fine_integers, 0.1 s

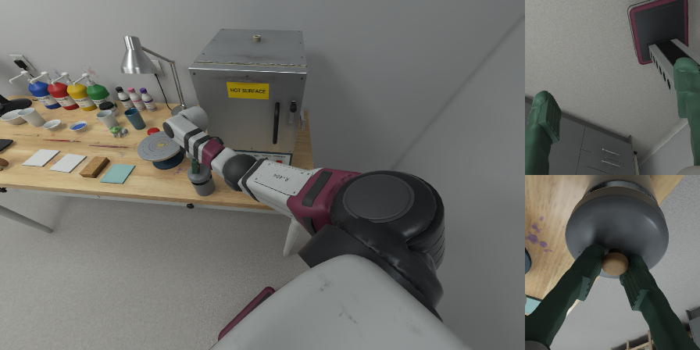R 616 -140 142, 13 22 -97, -87 50 0, 17. L 271 287 435, 0 0 -100, 0 -100 0, 100. Camera 109 -48 660, 48 -40 -78, -64 -77 0
61633,-13950,14185,-14525,25198,1873,1689,27110,28736,43539,31413,-5,-7,10000

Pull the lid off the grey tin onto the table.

61651,-13942,15371,-14529,25209,1902,1,27093,28728,43543,31416,-7,0,10000
